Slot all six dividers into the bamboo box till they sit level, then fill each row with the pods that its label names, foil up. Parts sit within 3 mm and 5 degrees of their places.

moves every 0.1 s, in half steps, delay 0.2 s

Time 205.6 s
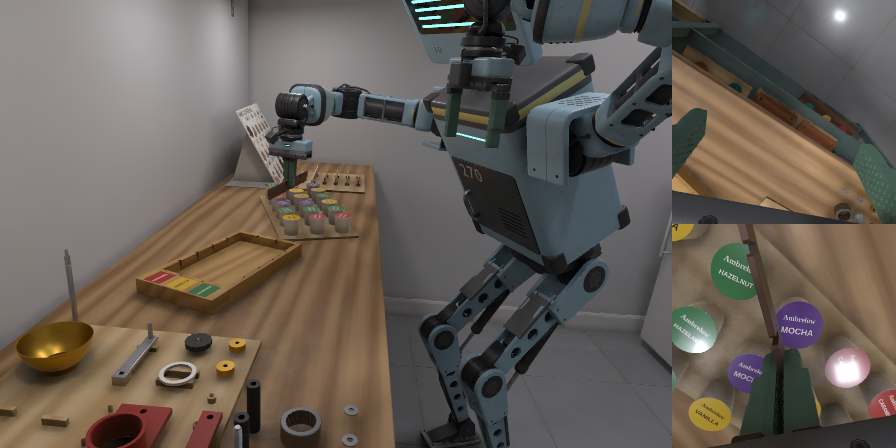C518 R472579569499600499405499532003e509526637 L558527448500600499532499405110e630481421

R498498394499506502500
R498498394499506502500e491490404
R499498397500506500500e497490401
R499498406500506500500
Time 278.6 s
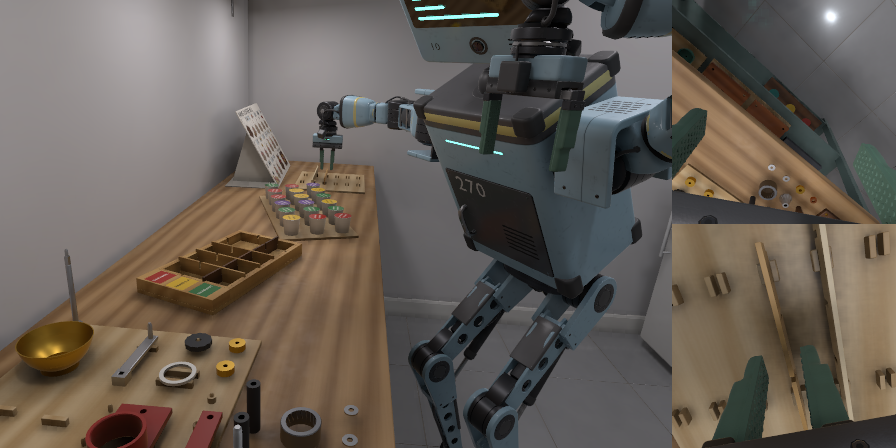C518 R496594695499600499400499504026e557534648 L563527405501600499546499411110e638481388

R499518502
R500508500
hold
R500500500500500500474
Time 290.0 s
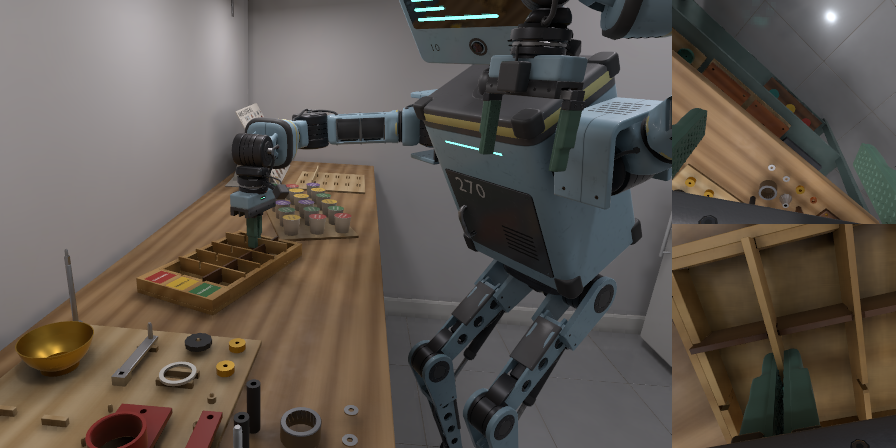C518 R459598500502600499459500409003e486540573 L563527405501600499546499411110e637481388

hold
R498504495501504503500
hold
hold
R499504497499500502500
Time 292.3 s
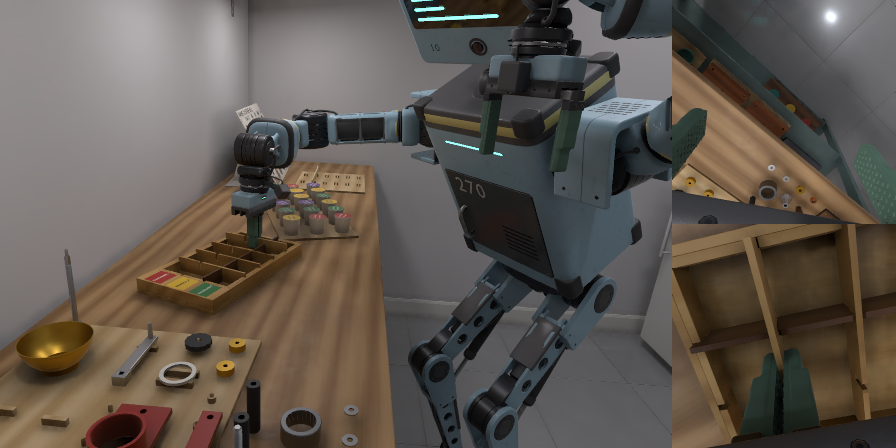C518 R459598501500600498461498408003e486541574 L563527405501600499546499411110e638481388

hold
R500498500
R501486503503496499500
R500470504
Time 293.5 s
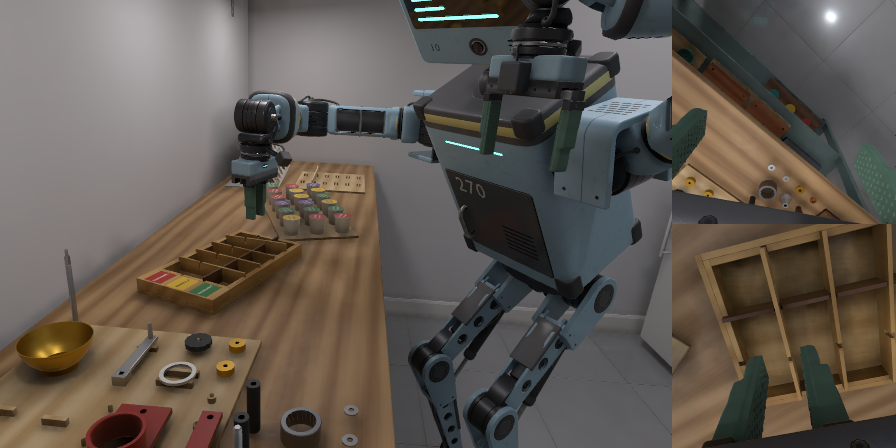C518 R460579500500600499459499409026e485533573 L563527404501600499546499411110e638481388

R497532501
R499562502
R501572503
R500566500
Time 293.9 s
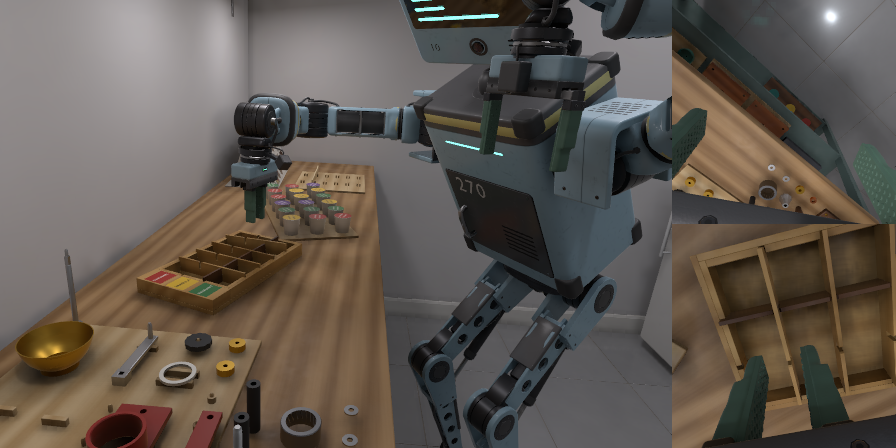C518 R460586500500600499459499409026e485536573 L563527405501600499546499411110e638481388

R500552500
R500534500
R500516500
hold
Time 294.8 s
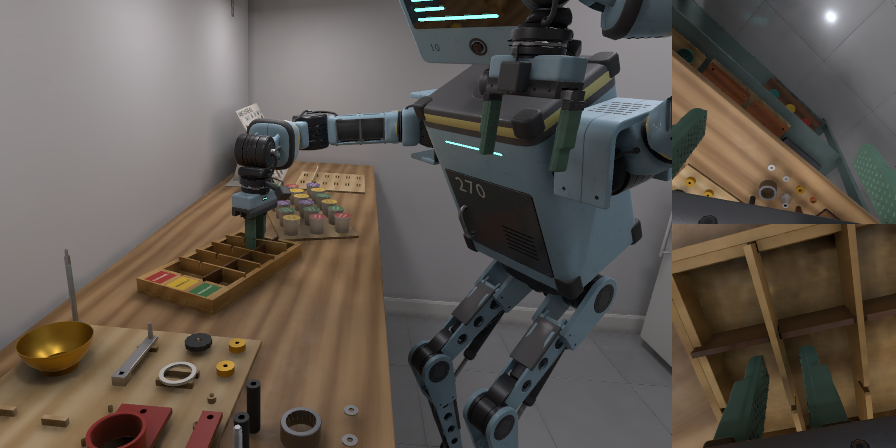C518 R460598501500600499459499409010e486541573 L563527405501600499546499411110e638481388

hold
hold
R499496502501500503500
R497494501502500505500
R497498501503500506500
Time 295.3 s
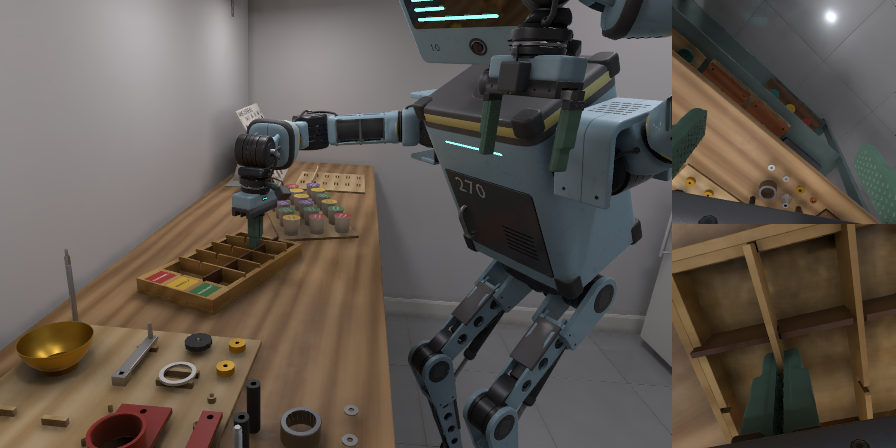C518 R460598501499600499459499409003e486541573 L563527405501600499546499411110e638481388

R500502500505500507500
R500502500503500506500
hold
hold
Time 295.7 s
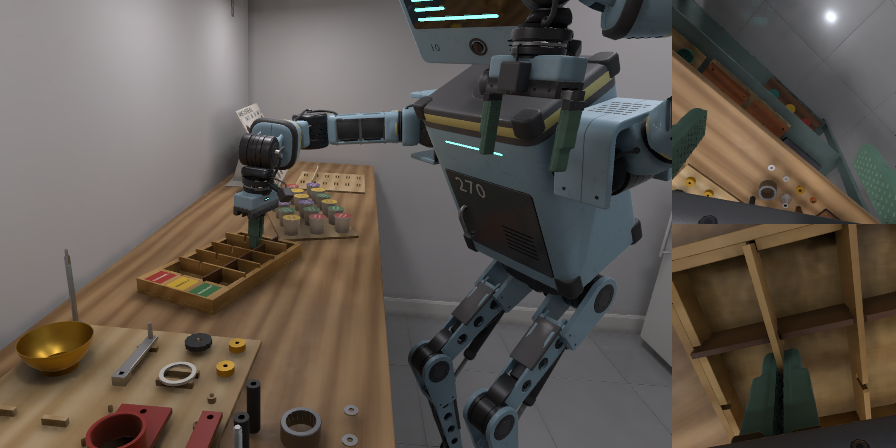C518 R460598501494600502459500409003e486541573 L563527405501600499546499411110e638481388

R500504500
R501508498
R503510499502500501500
R500508500
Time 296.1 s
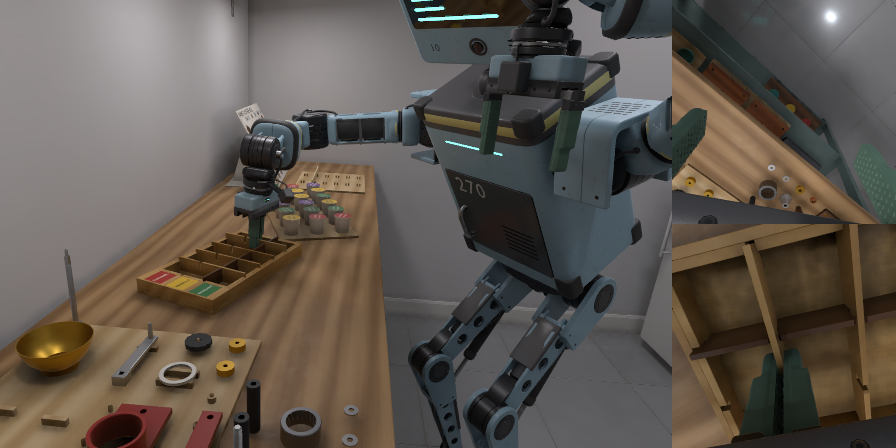C518 R460599501494600502459499409003e486541573 L563527405501600499546499411110e638481388

R500506500
R500504500499500502500
hold
hold
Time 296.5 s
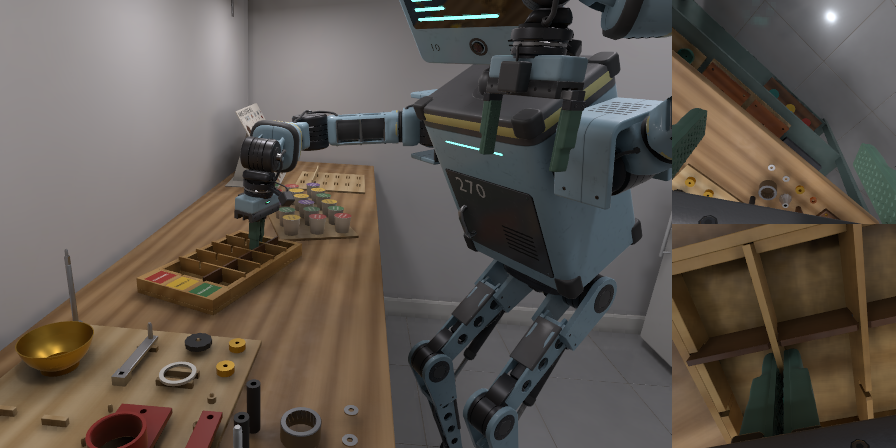C518 R460599501494600502459500409003e486541572 L563527405501600499546499411110e637481388

R500500500500500500500
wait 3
R500500500500500500523
hold
hold
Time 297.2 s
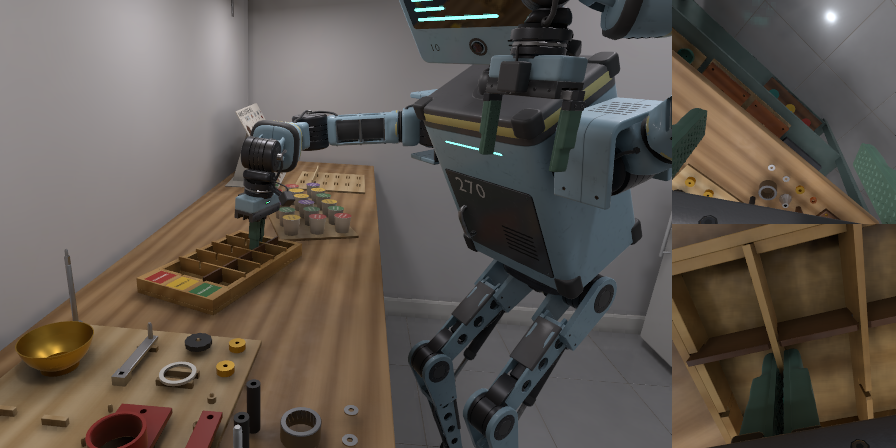C518 R460599501494600502459499409010e486541573 L563527405501600499546499411110e638481388

hold
hold
R500484500
R500462500502500501514
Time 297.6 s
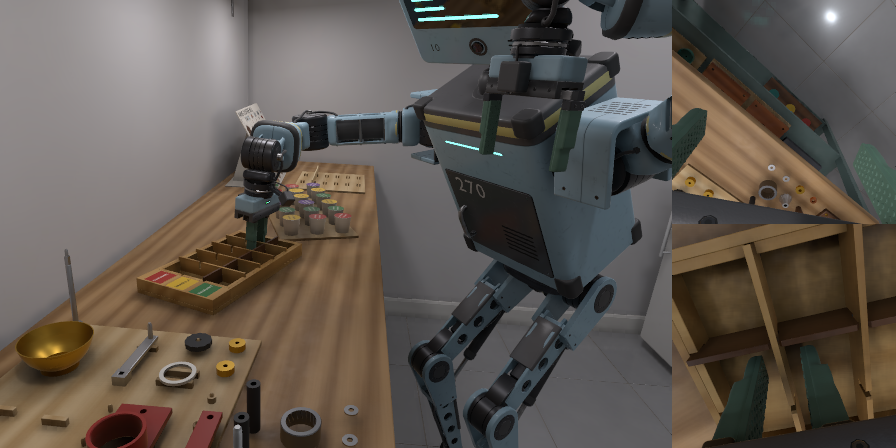C518 R460599501494600502459499409026e486541573 L563527405501600499546499411110e638481388

R500440512502504501500
R504428527500506500500
R507438558498512499500
R511458588498516499500
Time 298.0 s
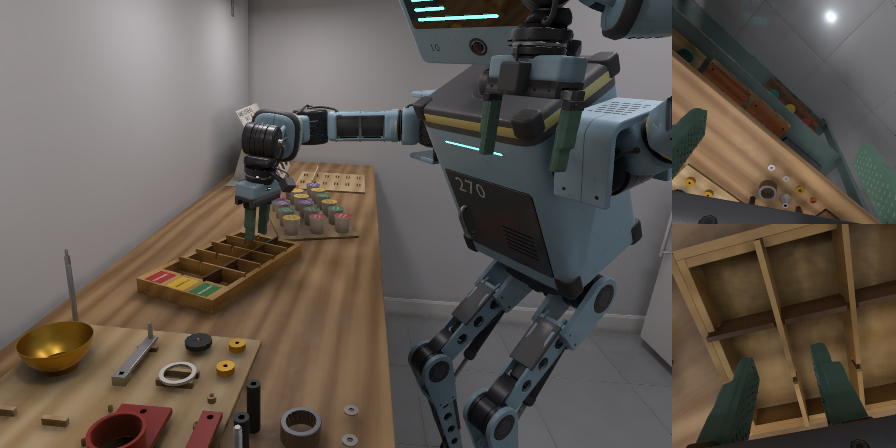C518 R460588503493600502457499410040e486536576 L563527404501600500546499411110e638481388

R512478604500518500500
R513490610501518498500
R515498611499520497500
R515498611499520497500
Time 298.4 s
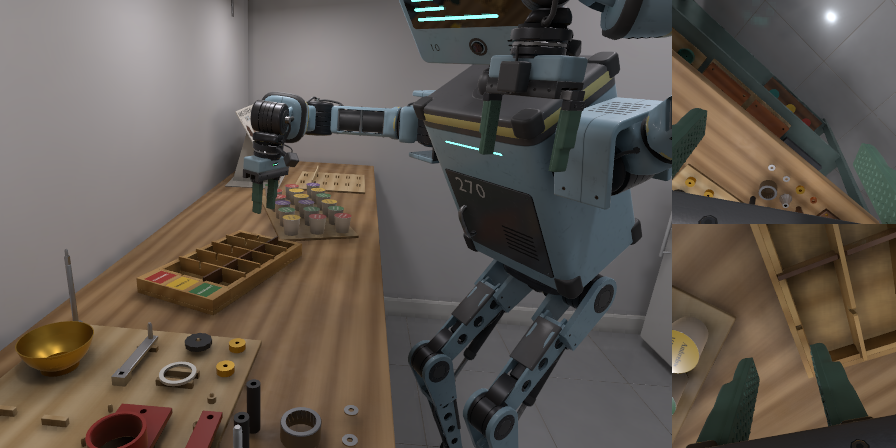C518 R463581524494600502446499416040e490534596 L563527405501600500546499411110e638481388

R515496611501518498500
R515496611501518498500e558488586
R515498611500518500500
R513496610498518499500
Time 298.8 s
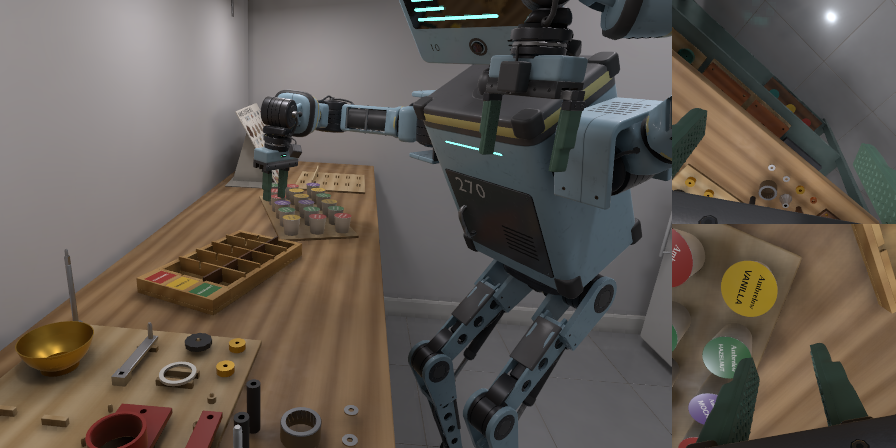C518 R466581549496600502434499425040e502533616 L563527405501600500546499411110e638481388

R515498611499518497500
R514498612501520498500
R515496611501520498500
R515496611500518500500
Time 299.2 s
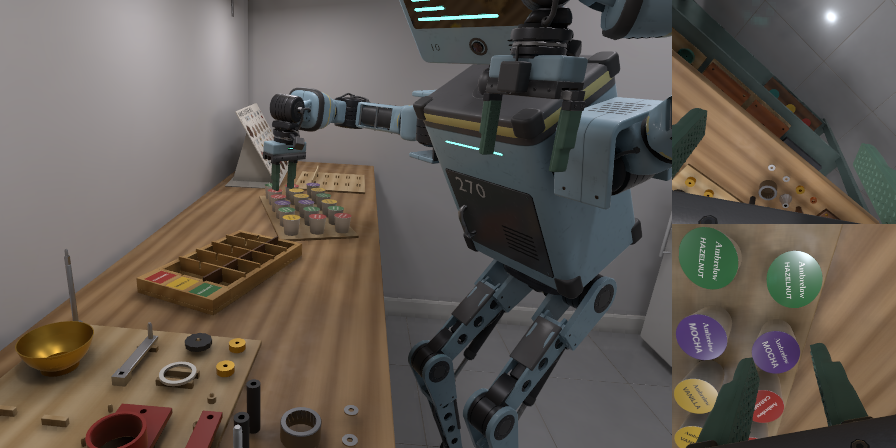C518 R469581573496600502424498435040e518532632 L563527405501600500546499411110e638481388

R515496611500518500500
R515496611498518499500
R515496611499518497500e570500531
R515498611501520498500e565502524
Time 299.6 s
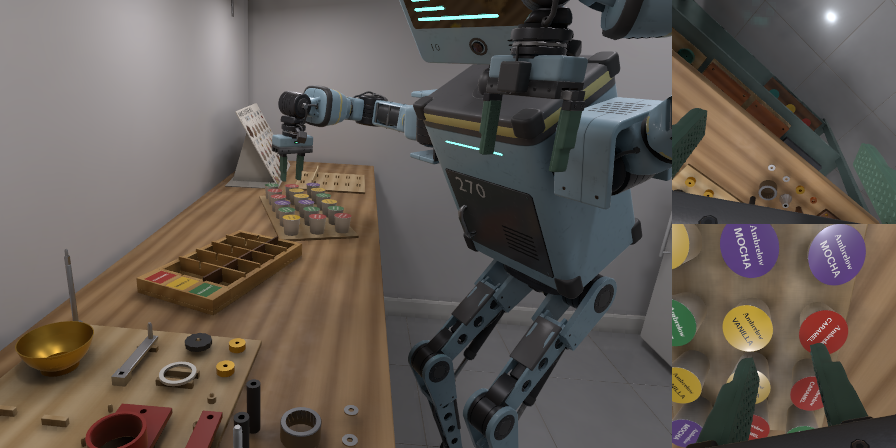C518 R472580594497600501417498445040e531531640 L563527405501600500546499411110e638481388

R513498610500520500500e560500519
R515498611500518500500e551500514
R516496609500518500500
R516496609498520499500
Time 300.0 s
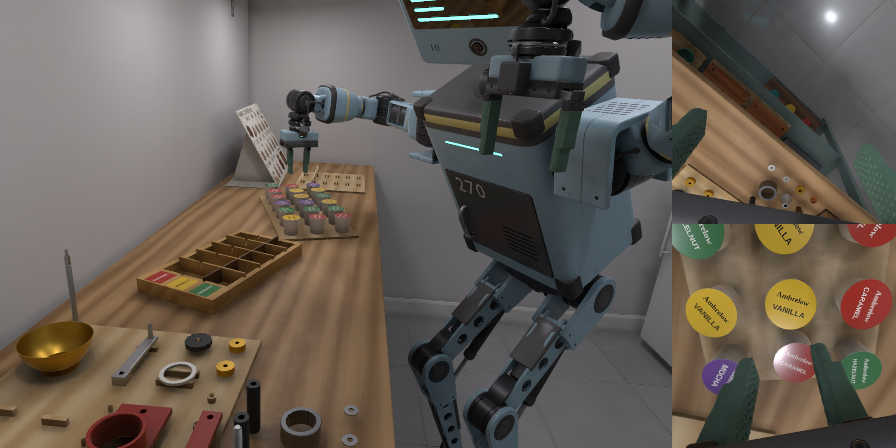C518 R475579618498600501410498457040e546530646 L563527405501600500546499411110e638481388

R515496611498520499500
R515496611500518500500e523500503
R516498609501518498500e512504502
R514496608500518500500e506502501
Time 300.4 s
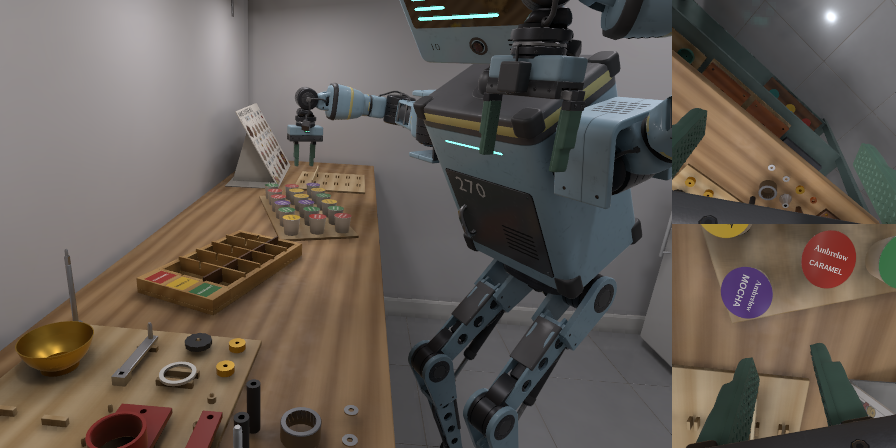C518 R479579645498600499404498472040e556530648 L563527405501600500546499411110e638482388

R514496608500518500500e500498500
R516498609500520500500e487498500
R514498608500520500500e481498497
R512498607500518500500e467498493
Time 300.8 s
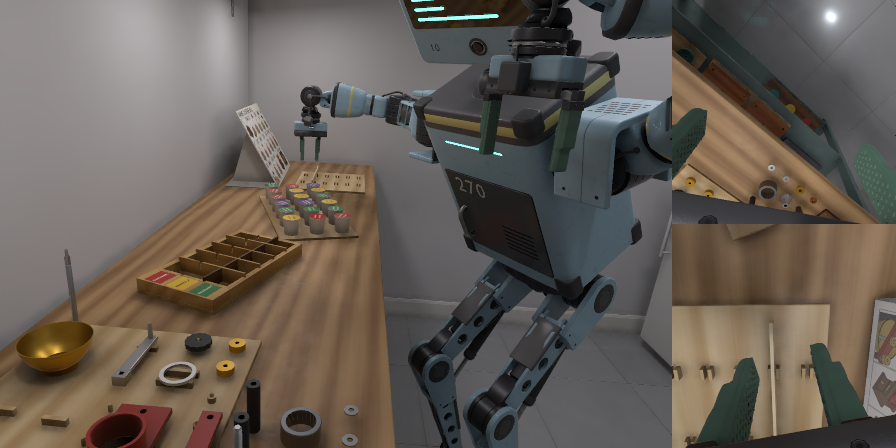C518 R482578666498600499401498484040e557530648 L563527405501600500546499411110e638481388

R513498598500516500500e456498492
R511498588501514498500
R508498573500512500500
R505500557500510500500
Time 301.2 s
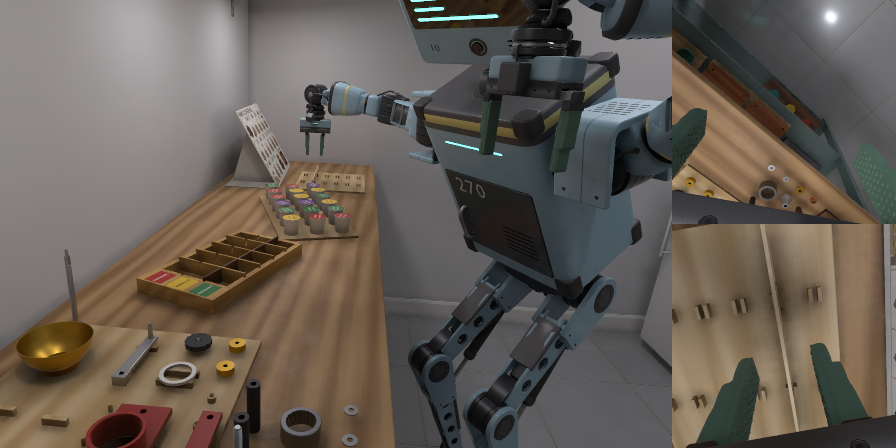C518 R485577691498600498400498499040e547530646 L563527405501600500546499411110e638481388

R502500533503506499500
R499502511503502499500
hold
hold
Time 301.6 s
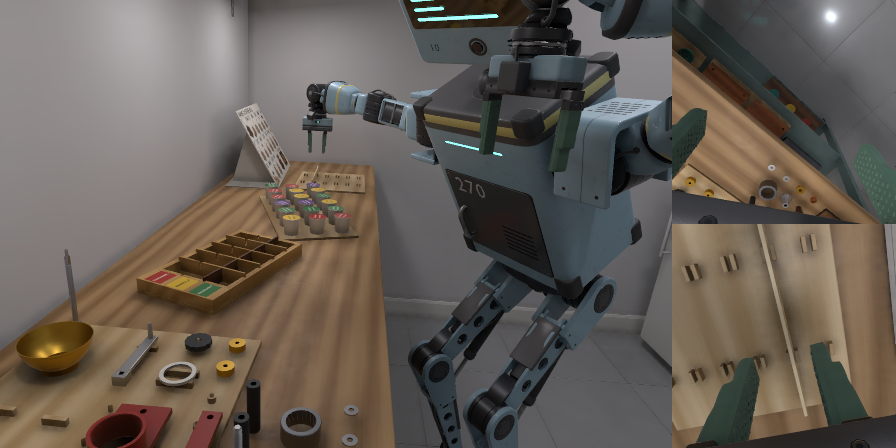C518 R486577700498600498400498504040e538529643 L563527405501600499546499411110e638481388

hold
hold
R499524497500500500486
R499552493
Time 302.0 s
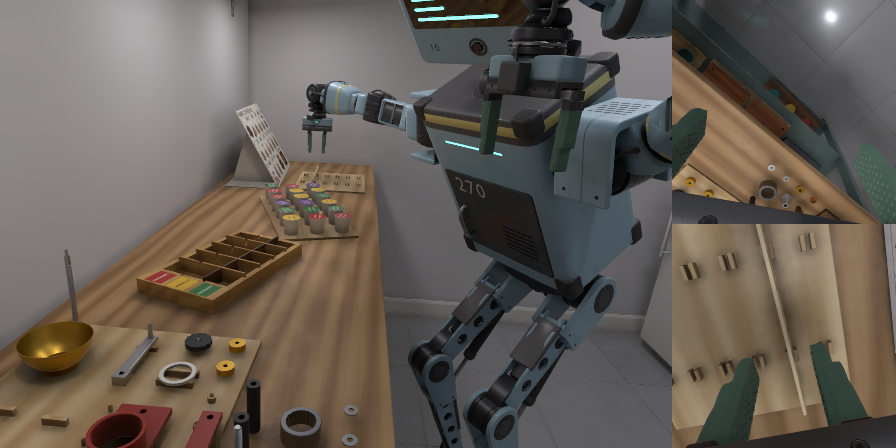C518 R486577700498600499400498504040e538529643 L563527405501600499546499411110e638481388

R499568490
R501572489
R501566489
R500554491e509516505
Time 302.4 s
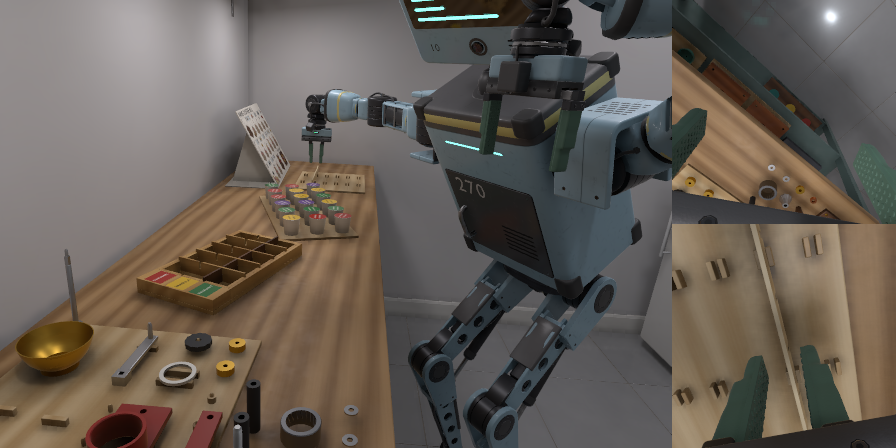C518 R486591698498600498400499504026e541532644 L563527405501600500546499411110e638481388

R499538493e505514503
R499526497e504508502
hold
R500502500
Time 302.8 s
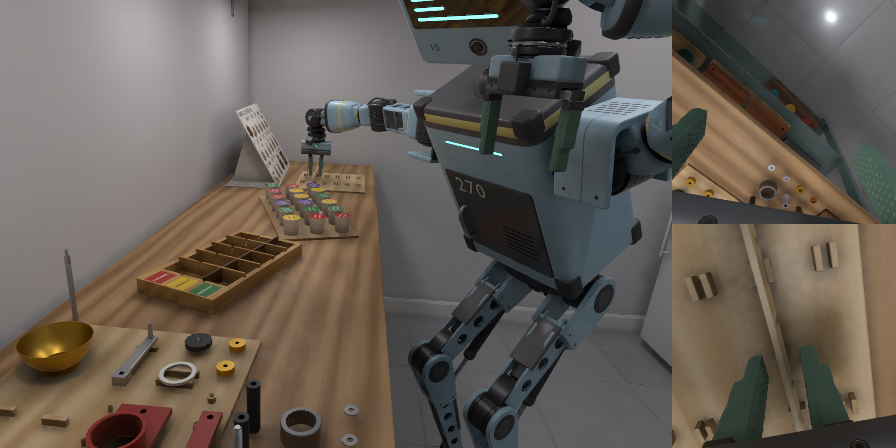C518 R486601696498600498400498504026e542535645 L563527405501600500546499411110e637482388

hold
R500500500500500500474
hold
hold
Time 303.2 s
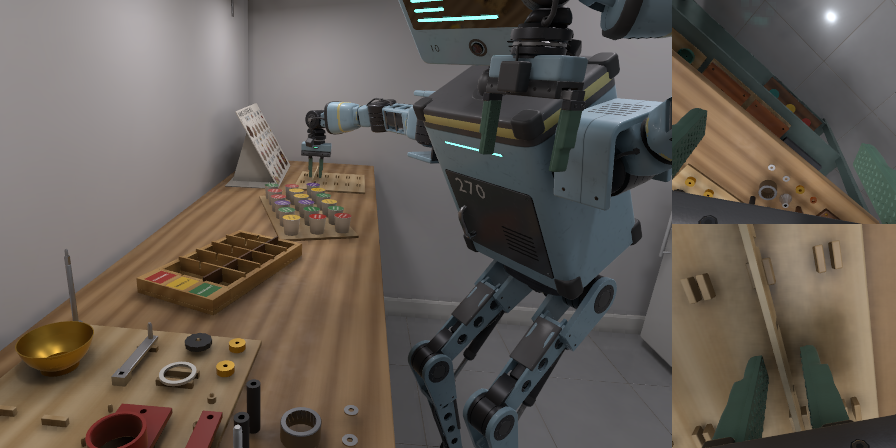C518 R486601696498600498400498504025e542535645 L563527405501600499546499411110e637482388

hold
hold
hold
R500482500
R501460498
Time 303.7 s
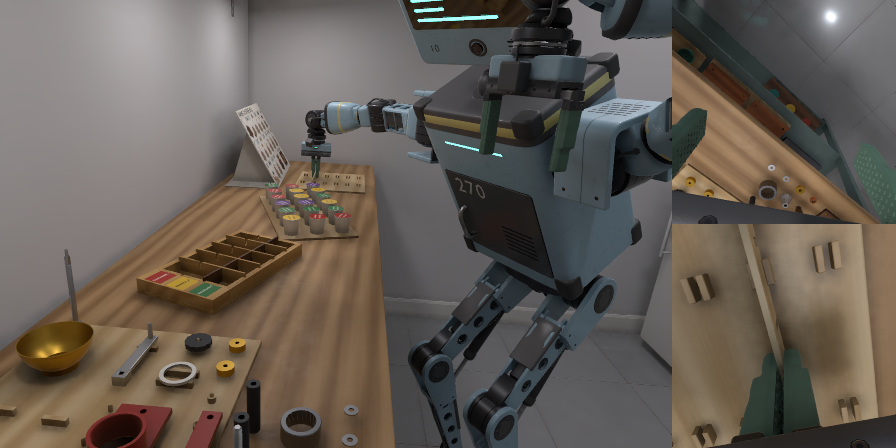C518 R486601696498600498400498504003e542535645 L563527405501600499546499411110e637482388

R498442492
R495432479
R489436453500502500500
R486448426500506500500e547490510
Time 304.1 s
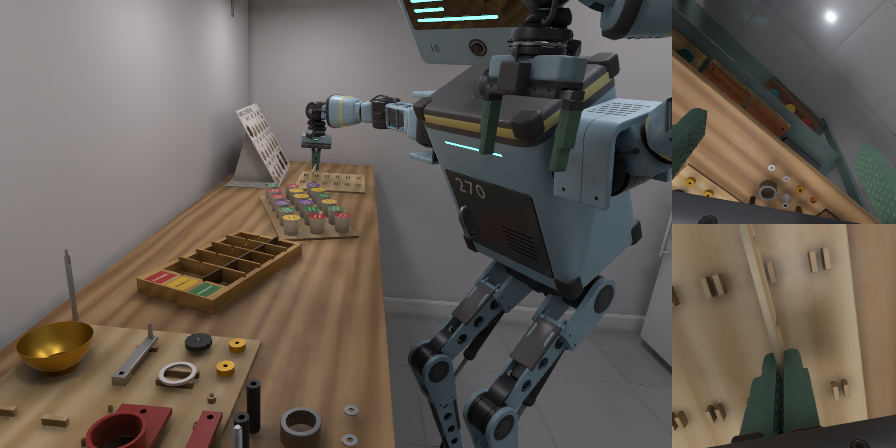C518 R485591695498600498400498504003e544532645 L563527405501600499546499411110e637482388

R483470406500506500500e543498510
R480488398500506500500e531500506
R478498395500506500500e519502503
R479500393498506499500e506500501
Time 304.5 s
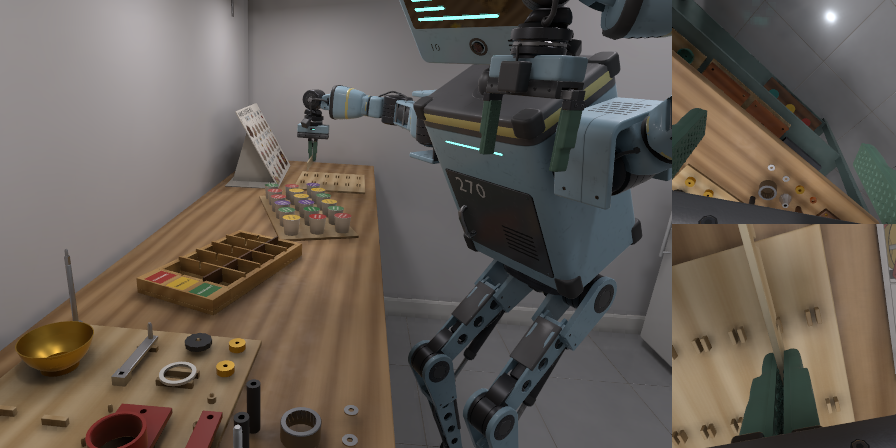C518 R482582675498600499400498508003e554530648 L563527405501600499546499411110e637481388

R479498393497504501500
R479500393497504501500
R478500395500506500500e483506498
R477500392500506500500
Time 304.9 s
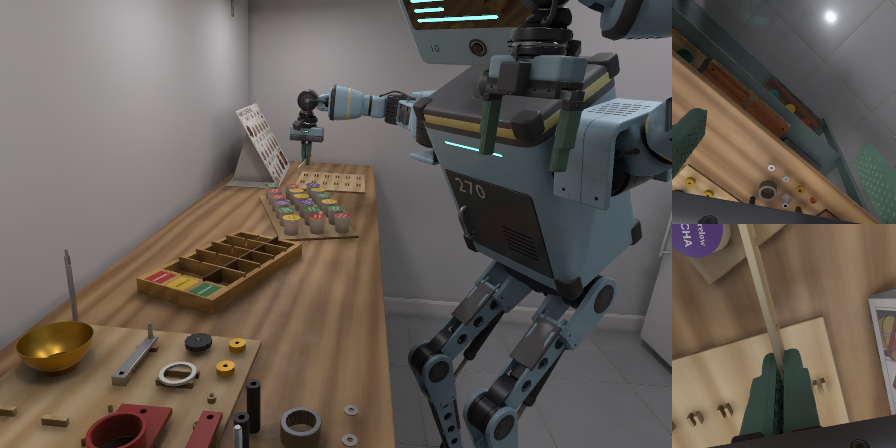C518 R478581652498600499401498512003e555529648 L563527405501600499546499411110e637482388

R478500395498506499500
R479500393497504501500
R479498393499504502500
R479498395500506500500
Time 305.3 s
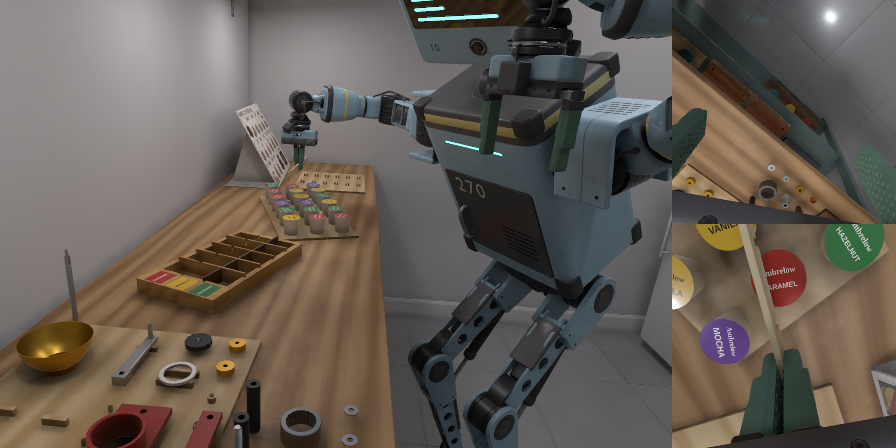C518 R474581632499600499401499516003e550530647 L563527405501600499546499411110e637481388

R478498395498506499500
R478500395497506501500
R480500394499504502500
R480498394500504500500
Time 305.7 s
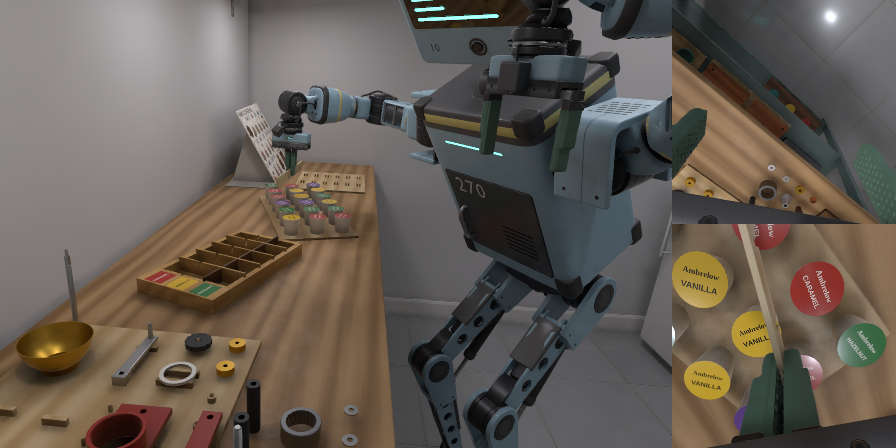C518 R468581605498600499402499521003e537530643 L563527405501600499546499411110e637481388

R478498395500506500500
R478498395499506502500
R480500394499504502500
R480498394498504499500e428502445
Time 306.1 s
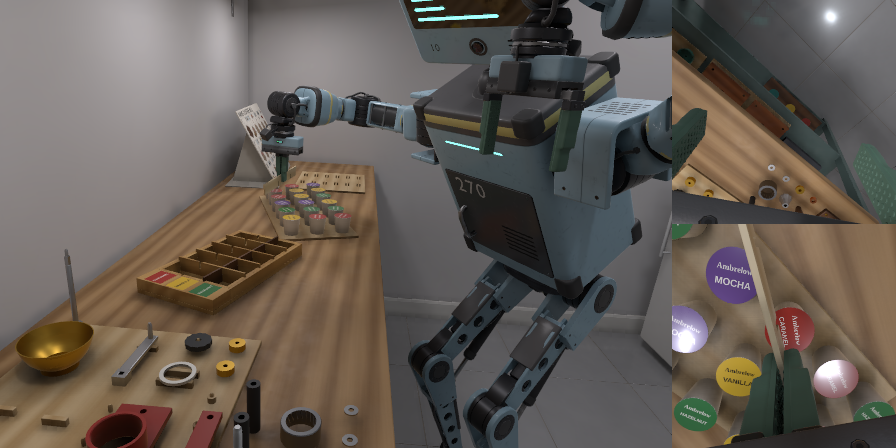C518 R465580585498600499403499524003e525532637 L563527405501600499546499411110e637481388

R480498394498506499500e431498439
R479498393499506502500e433496434
R479500395499506502500e435502426
R479496395499506502500
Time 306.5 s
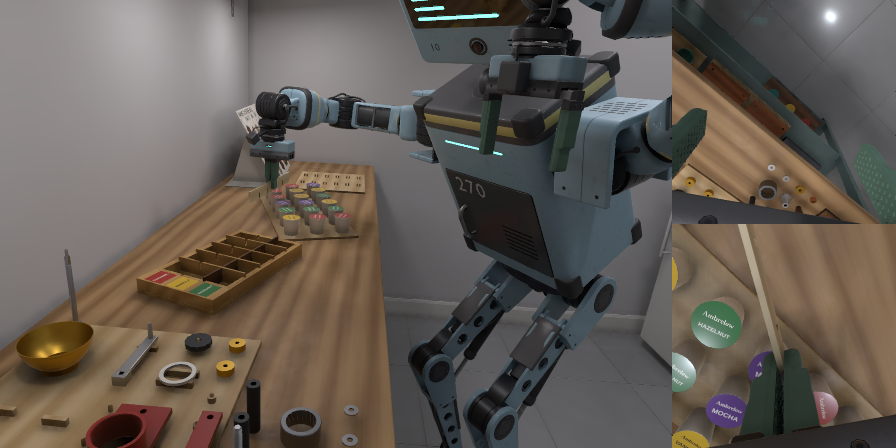C518 R460580559498600499404499528003e506532621 L563527405501600499546499411110e637482388

R480498394500504500500
R480500394500504500500
R480500394499506502500
R480498394497506501500
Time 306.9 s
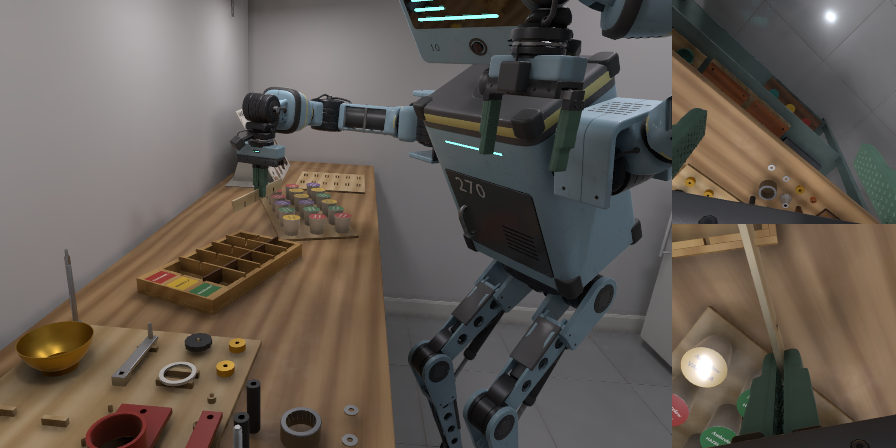C518 R455579536499600499405499532003e494533603 L563527405501600499546499411110e637481388

R480498394498504499500
R479498395500504500500e476492402
R481498396499506502500
R481498396499506502500
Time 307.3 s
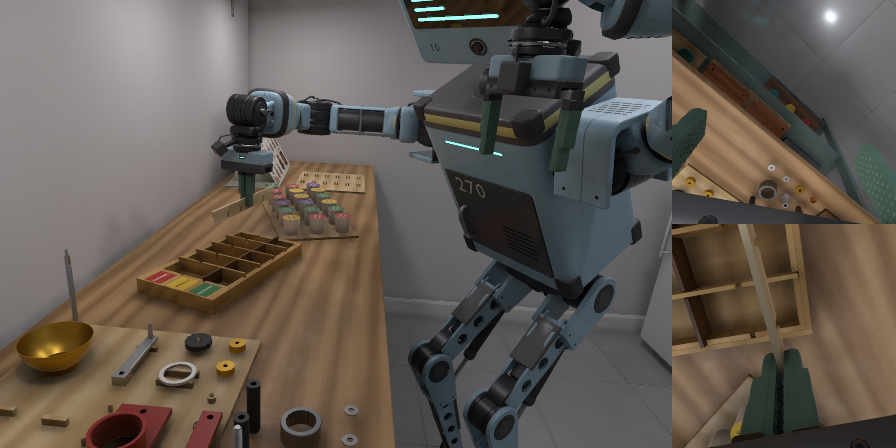C518 R451579513499600499407500536003e486533581 L563527405501600499546499411110e638481388

R484500405499504502500
R484500416499504502500
R486500433
R490500451500502500500
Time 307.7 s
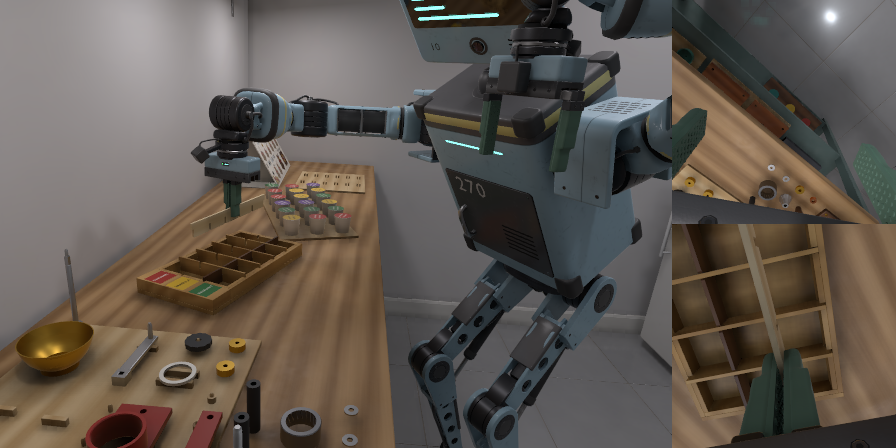C518 R447578494498600498408499539003e485532564 L563527404501600499546499411110e637481388

R496498475
hold
hold
hold
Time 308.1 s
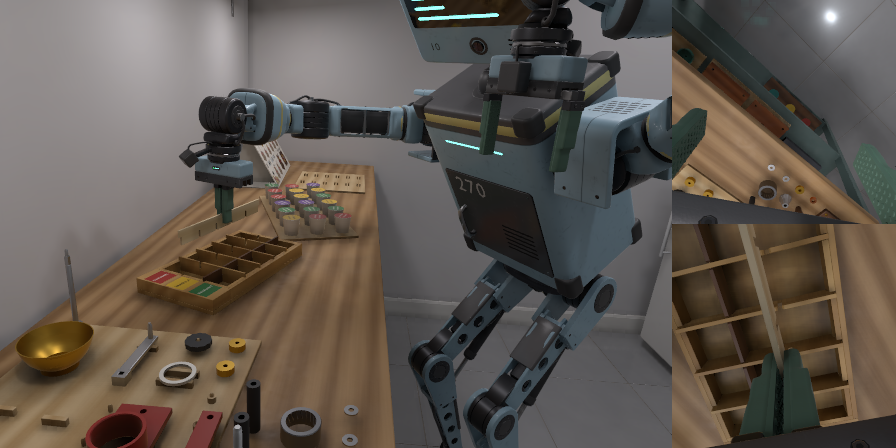C518 R446578485498600498409499540003e486531551 L563527404501600499546499411110e638481388

R498524499495500502500
R498546499489500503500
R497550501488500505500
R497540501488500505500
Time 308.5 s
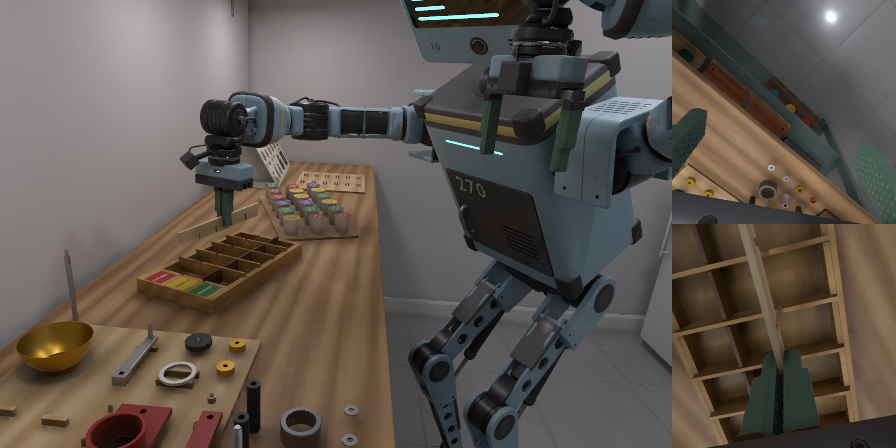C518 R446582485497600496409499541003e486532552 L563527404501600500546499411110e638481388

R500524500
R500508500
hold
hold
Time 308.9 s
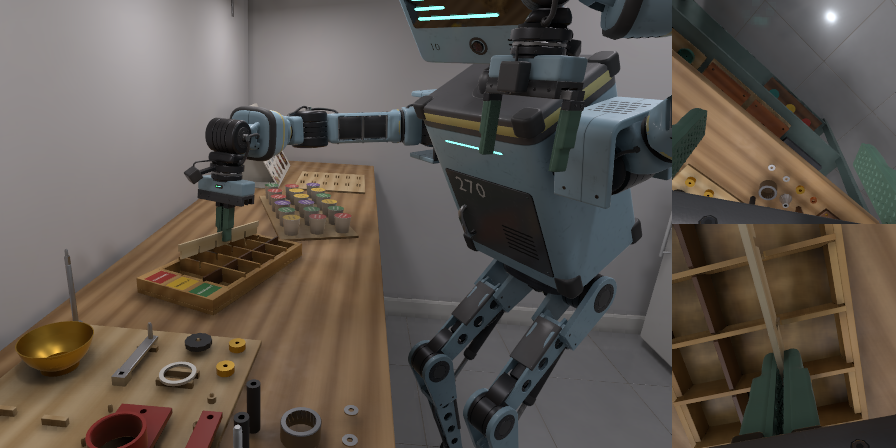C518 R445589485495599489409500541003e485538558 L563527405501600500546499411110e638481388

R500510500
R500518500
R500520500
R499516502497500501500
R502508505
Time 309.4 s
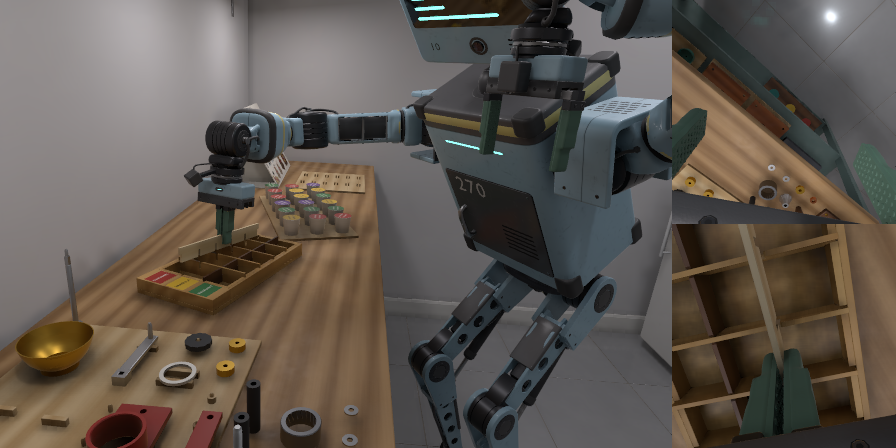C518 R445591485495599490409500541003e486539558 L563527405501600499546499411110e638481388

R504504509
R503506506503500499500
R501510503508500498500
R499514497509500496500
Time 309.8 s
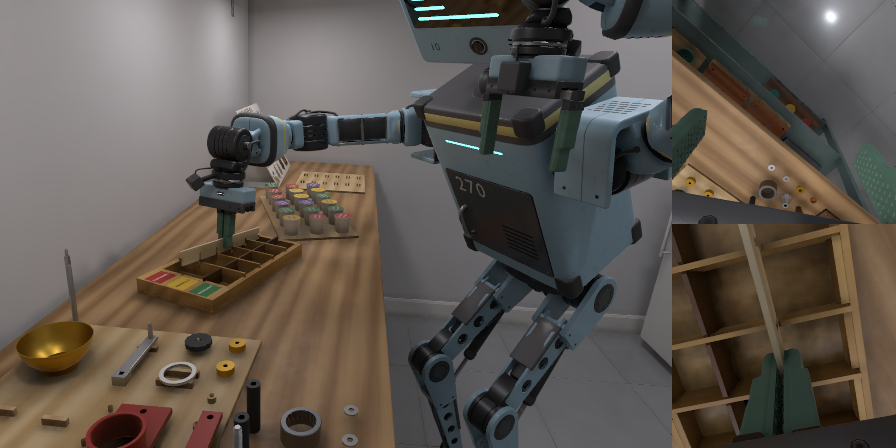C518 R446593486495599489409500541003e486540560 L563527405501600499546499411110e638481388

R499516497509502496500
R501516498506500497500
R499516497
R499516497504500497500
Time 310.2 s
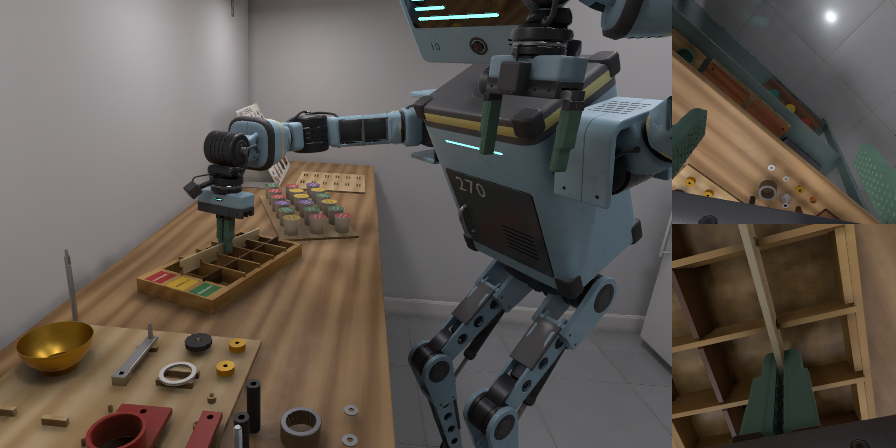C518 R446595486497600494409500541003e486541555 L563527405501600499546499411110e637481388

R499514497
R499512497503500499500
hold
hold
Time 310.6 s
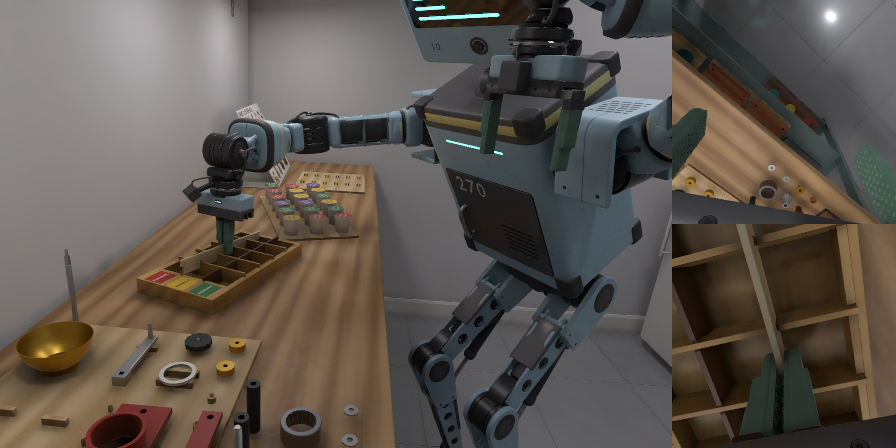C518 R446596486498600495409500541003e486541554 L563527405500600499546499411110e637481388

hold
R501508498
R503508499
R504508500501498498500
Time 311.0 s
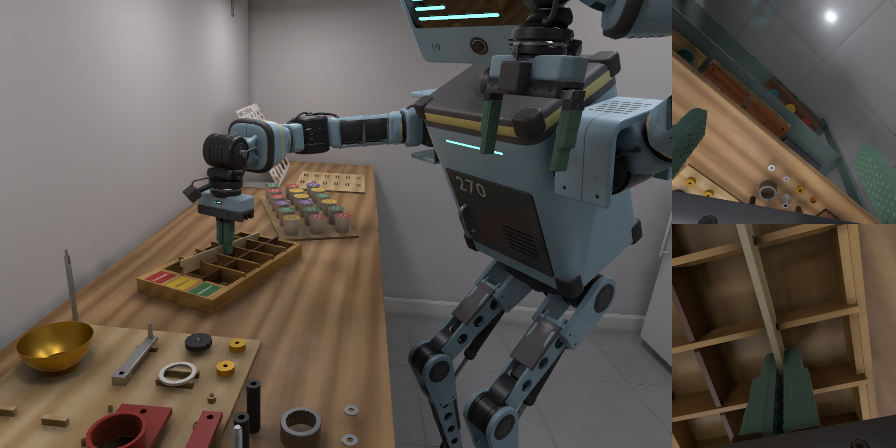C518 R446597486497600496409499541003e486541554 L563527405501600499546499411110e638481388

hold
R505508498
R505508498501496498500
hold
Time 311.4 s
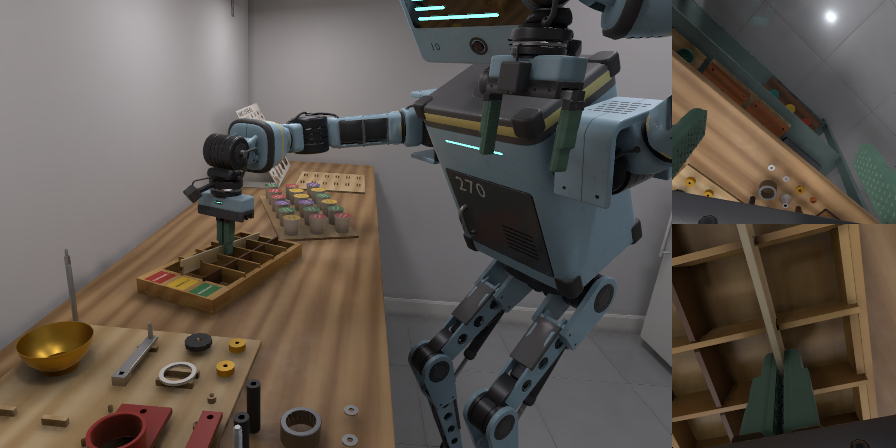C518 R446597486497600496409499541003e486541555 L563527405501600499546499411110e638481388

hold
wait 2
R499504497497500501500
R497502496498502499500
R496502495
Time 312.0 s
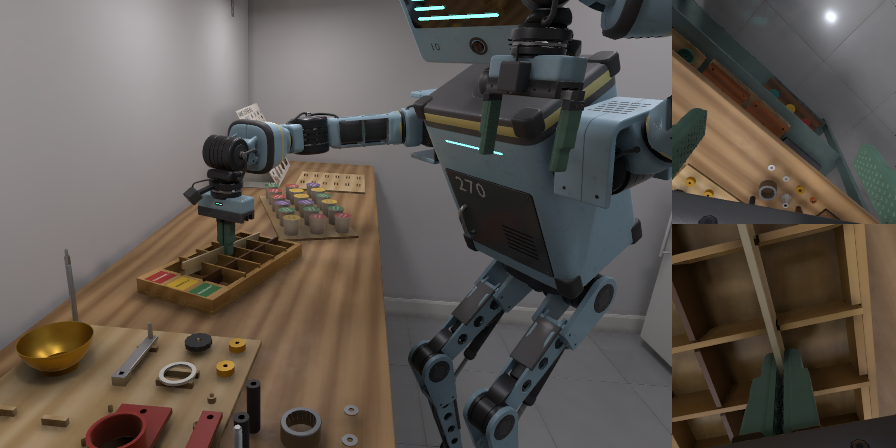C518 R446597486498600497408500540003e486541554 L563527405501600499546499411110e638481388

R496502495499502502500
hold
R496500495
R493500496
